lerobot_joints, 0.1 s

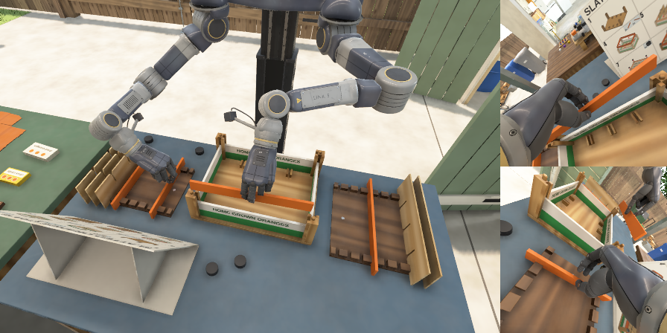R joints 48 57 -61 61 89 -91 -84, 518 -245 66, 0 7 -100, 1 100 7, 15, tips 15 32 124, 23 62 125, 6 61 125, -10 40 66, -22 39 59. L joints 26 87 -93 88 50 -68 71, 591 58 171, 6 -4 -100, -100 0 -6, 3, tips 15 -38 125, 24 -56 125, 5 -55 125, -10 -43 56, -22 -42 51. Torso joints 579. Base. Camera 1024 159 749, -67 -16 -73, -24 97 1
{"right_j1.pos": 47.6, "right_j2.pos": 56.6, "right_j3.pos": -61.5, "right_j4.pos": 61.5, "right_j5.pos": 88.5, "right_j6.pos": -91.4, "right_j7.pos": -84.1, "right_grip.pos": 15, "right_thumb_x.pos": 14.6, "right_thumb_y.pos": 32.0, "right_thumb_z.pos": 124.4, "right_index_x.pos": 23.4, "right_index_y.pos": 61.6, "right_index_z.pos": 125.2, "right_middle_x.pos": 5.9, "right_middle_y.pos": 61.4, "right_middle_z.pos": 124.8, "right_ring_x.pos": -9.8, "right_ring_y.pos": 40.1, "right_ring_z.pos": 65.7, "right_little_x.pos": -21.6, "right_little_y.pos": 39.4, "right_little_z.pos": 59.1, "left_j1.pos": 25.8, "left_j2.pos": 87.0, "left_j3.pos": -92.7, "left_j4.pos": 88.3, "left_j5.pos": 49.9, "left_j6.pos": -68.4, "left_j7.pos": 71.5, "left_grip.pos": 3, "left_thumb_x.pos": 15.5, "left_thumb_y.pos": -38.0, "left_thumb_z.pos": 124.6, "left_index_x.pos": 23.6, "left_index_y.pos": -56.3, "left_index_z.pos": 124.9, "left_middle_x.pos": 5.3, "left_middle_y.pos": -55.0, "left_middle_z.pos": 125.1, "left_ring_x.pos": -10.4, "left_ring_y.pos": -43.1, "left_ring_z.pos": 56.0, "left_little_x.pos": -22.0, "left_little_y.pos": -41.8, "left_little_z.pos": 50.6, "t1.pos": 579.5, "forward.pos": 0.0, "left.pos": 0.0, "turn_left.pos": 0.0}

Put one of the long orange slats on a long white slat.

{"right_j1.pos": 47.7, "right_j2.pos": 56.8, "right_j3.pos": -61.4, "right_j4.pos": 61.7, "right_j5.pos": 88.6, "right_j6.pos": -91.6, "right_j7.pos": -83.9, "right_grip.pos": 14, "right_thumb_x.pos": 14.6, "right_thumb_y.pos": 32.2, "right_thumb_z.pos": 124.4, "right_index_x.pos": 23.4, "right_index_y.pos": 61.7, "right_index_z.pos": 125.2, "right_middle_x.pos": 5.9, "right_middle_y.pos": 61.4, "right_middle_z.pos": 124.8, "right_ring_x.pos": -9.9, "right_ring_y.pos": 40.0, "right_ring_z.pos": 65.7, "right_little_x.pos": -21.4, "right_little_y.pos": 39.4, "right_little_z.pos": 58.5, "left_j1.pos": 25.6, "left_j2.pos": 87.5, "left_j3.pos": -93.4, "left_j4.pos": 88.3, "left_j5.pos": 50.0, "left_j6.pos": -68.0, "left_j7.pos": 72.4, "left_grip.pos": 0, "left_thumb_x.pos": 17.4, "left_thumb_y.pos": -57.7, "left_thumb_z.pos": 117.3, "left_index_x.pos": 21.9, "left_index_y.pos": -47.3, "left_index_z.pos": 121.4, "left_middle_x.pos": 5.1, "left_middle_y.pos": -44.1, "left_middle_z.pos": 119.4, "left_ring_x.pos": -10.7, "left_ring_y.pos": -42.6, "left_ring_z.pos": 55.6, "left_little_x.pos": -21.6, "left_little_y.pos": -41.8, "left_little_z.pos": 50.5, "t1.pos": 576.6, "forward.pos": 0.2, "left.pos": 0.0, "turn_left.pos": 0.0}
